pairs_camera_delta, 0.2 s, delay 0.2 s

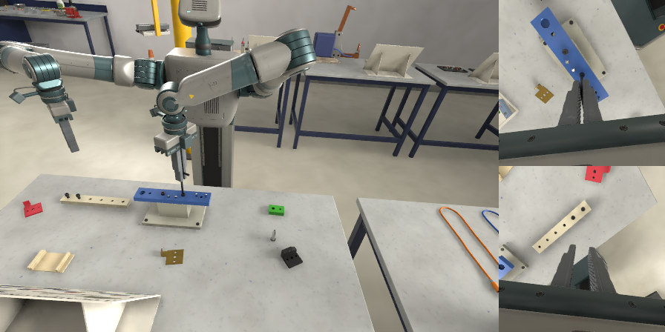R -596 -68 904, -6 80 59, -64 -49 60, 24. L -218 32 851, -6 81 59, 48 -49 72, 5. Base. Camera 724, 6 -80 -59

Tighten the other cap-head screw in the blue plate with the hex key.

R: position x=+0 y=+0 z=+0 | L: position x=+0 y=+3 z=+3 rotation rx=+0.0 ry=+0.1 rz=+0.0 grip=-5 | base forward=+0 left=+0 turn_left=+0.0
